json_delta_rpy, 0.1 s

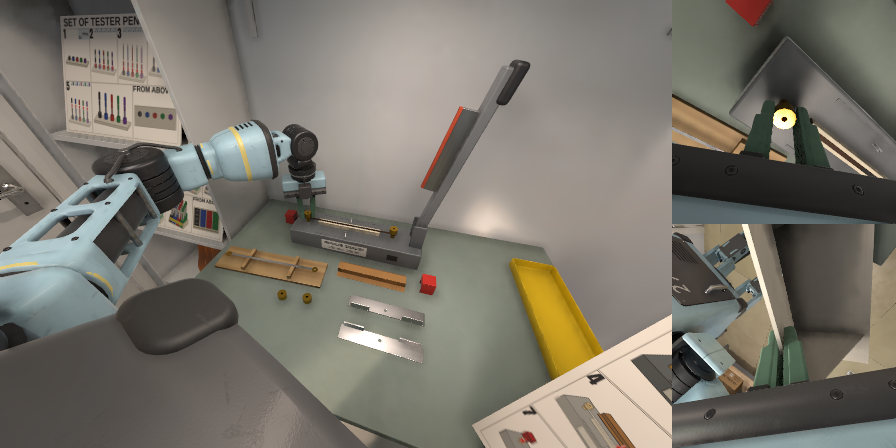R 353 -312 281, -41 28 -87, 72 -49 -50, 3. L 554 438 89, 1 -1 -100, 73 -68 2, 20. Base. Head 37 39. Camera 174 51 483, 62 46 -63, 60 -80 0

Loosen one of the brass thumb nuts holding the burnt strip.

{"right": {"grip": 0.00}, "left": {"position": {"x": 0.2, "y": -0.5, "z": 0.1}, "rotation": {"roll": -0.2, "pitch": 0.2, "yaw": 12.0}, "grip": 0.00}}
